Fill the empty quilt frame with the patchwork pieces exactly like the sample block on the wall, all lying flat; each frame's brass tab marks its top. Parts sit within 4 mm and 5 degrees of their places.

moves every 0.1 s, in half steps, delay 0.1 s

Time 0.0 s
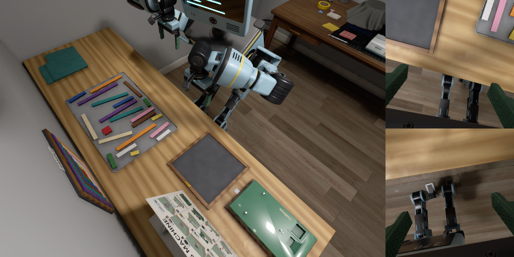C557 R471663489499600500428499570110e426634545 L508666397500600500428500569110e581633384

hold
B500500503
B500501510
B501503519
B502505529
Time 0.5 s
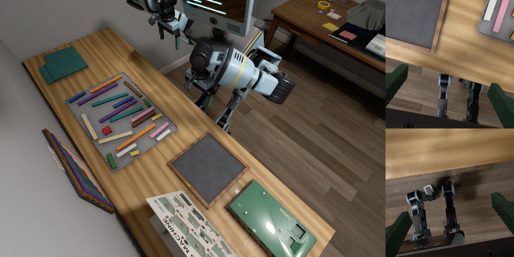C557 R472663487499600500427499568110e426634543 L510666396500600500426500568110e582633384

B502506539
B502507548
B502508555
B502509562
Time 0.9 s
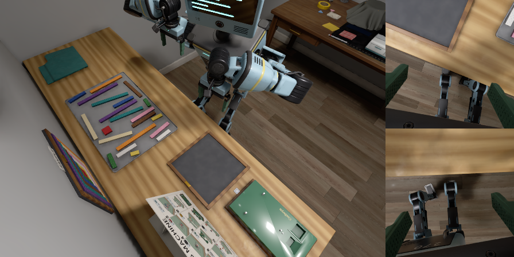C557 R478663474499600500419499559110e425634526 L527666388500600500419500558110e598633385

B502509568
B503510574
B503511577
B503512580
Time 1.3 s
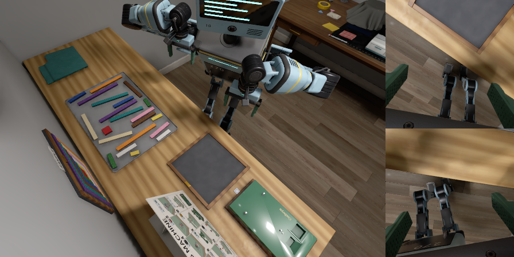C557 R492663452499600500407499538110e430634486 L560666380500600500407500537110e633633395

B503512581
B503512581
B503511580
B502511578
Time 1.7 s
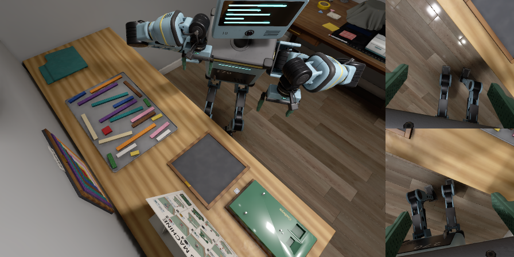C557 R510663435499600500402499518110e439634460 L592666379500600500401500517110e656634407

B502511575
B503510570
B503509564
B502508557
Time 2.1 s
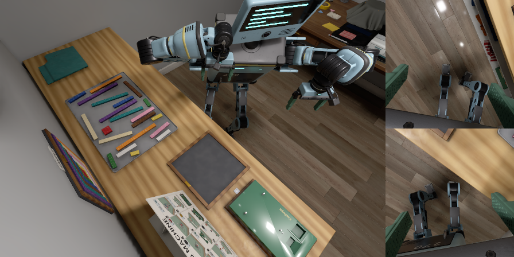C557 R531663422499600500400499496110e458634430 L623666386500600500400500495110e680634427

B502507551
B502506542
B501505532
B501503523
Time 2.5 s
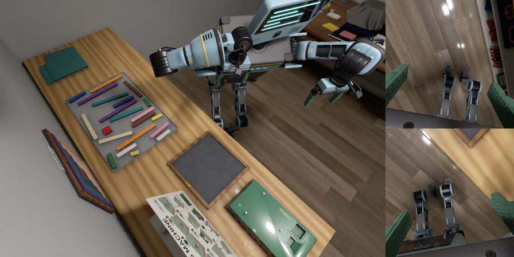C557 R547663416499600500402499480110e476634411 L644666394500600500402500480110e696634447

B501502513
hold
hold
hold
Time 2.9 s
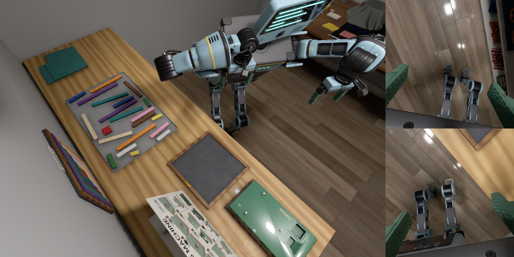C557 R550663416499600500402499478110e479634408 L647666396500600500403500477110e698633450

hold
hold
R484510499500502500460
R464522498500506500460
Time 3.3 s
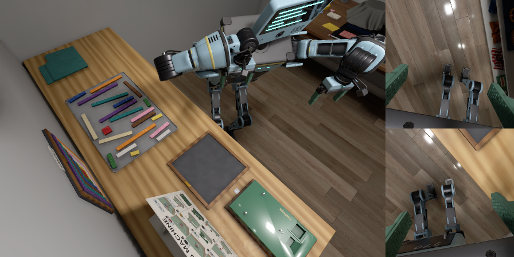C557 R549663416499600500402499478110e479634408 L647666396500600500403500477110e698633449

R440534498500510500460
R422542497500512500460
R410548498500512500460
R404550499500514500467
